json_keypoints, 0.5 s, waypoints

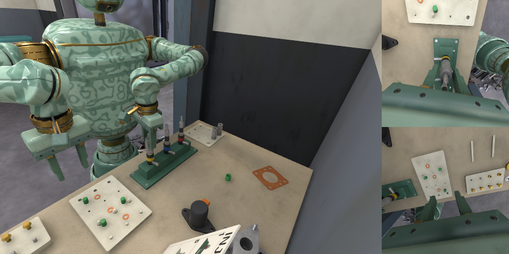R 429 -320 207, 0 0 -100, 1 -100 0, 45. L 419 -78 153, 0 0 -100, -98 18 0, 36. Base. Camera 843 -406 543, -52 68 -52, 77 63 6
{"right": {"points": [428.7, -319.6, 327.0, 428.4, -287.2, 207.0, 428.7, -352.1, 207.0]}, "left": {"points": [418.9, -78.1, 272.7, 391.4, -72.9, 152.7, 446.3, -83.1, 152.7]}, "base": [0.0, 0.0, 0.000]}

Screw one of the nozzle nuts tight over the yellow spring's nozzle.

{"right": {"points": [428.9, -319.6, 326.9, 428.3, -287.2, 206.9, 428.7, -352.2, 206.9]}, "left": {"points": [418.1, -79.3, 272.9, 401.5, -101.6, 152.9, 434.4, -56.4, 152.9]}, "base": [0.0, 0.1, 0.000]}
